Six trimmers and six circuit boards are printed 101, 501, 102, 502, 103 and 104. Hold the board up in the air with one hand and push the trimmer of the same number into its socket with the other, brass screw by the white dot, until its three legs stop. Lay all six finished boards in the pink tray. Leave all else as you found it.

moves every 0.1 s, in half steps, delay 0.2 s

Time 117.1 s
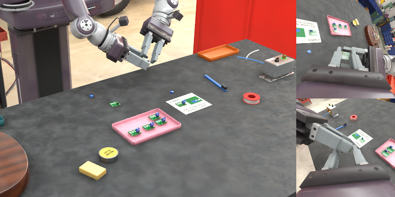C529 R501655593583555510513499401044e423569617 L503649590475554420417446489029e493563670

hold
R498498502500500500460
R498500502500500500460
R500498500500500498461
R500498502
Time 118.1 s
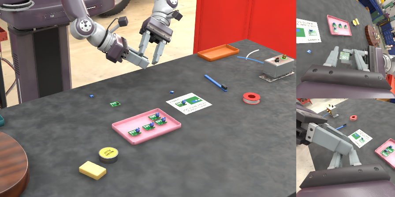C529 R501655593584554510513499401024e423569617 L503649590475555420416446489044e492563670

R498498502 L515480506505522476500
L519486509513546453500
R495498495504504501500 L519496509516562442500
R488496486510508501500 L515504508517572438500
R474492466520522503500 L511510510514580439500
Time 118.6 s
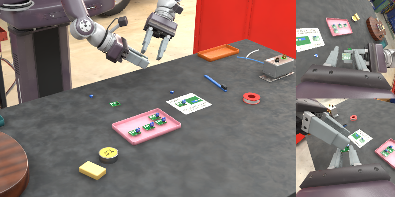C529 R501655593584554510512499401024e423569617 L507646591472566431405469509044e494559670

R457486444534538503500 L509514509512582441500
R446482426546548502500 L509516507510584445500
R439482417552554501500 L509516507507586448500
R442484421549552499500 L509518505505588450500
R452486437539544497500 L511518506505588450484
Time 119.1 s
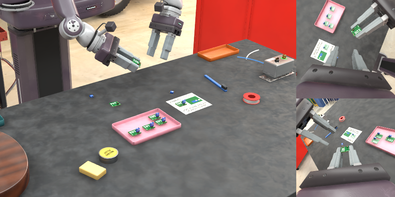C529 R489652576584554498475535409024e416565611 L511650593476590464443517581044e493561663

R468490457526530500500 L513518506505590452500
R481492475514518500500 L514516504502590454500
R491496491508510499500 L516518502502590454500
L516518502504590454500
L516518502508590457500
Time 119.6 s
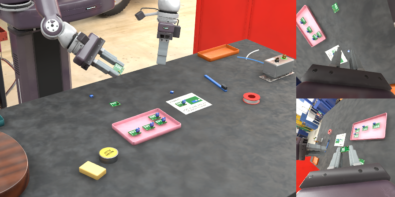C529 R481650565583554489455554429024e412563608 L515655593494598479525522594028e489564658

R500498502 L514518500511592461500
L514518500513594465500
L514518500515594468500
L514518502518596474500
L512518502521596481500
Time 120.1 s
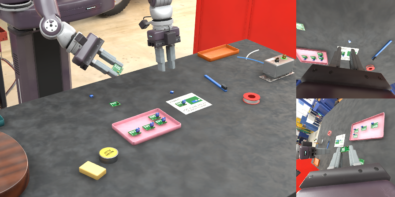C529 R481650565583554489455554429024e412563608 L519660593515597483592492537028e486567655

L512516502520596485500
L510516501520598489500
L510516501519598493500
L508516501519598495500
L508520501518600499500
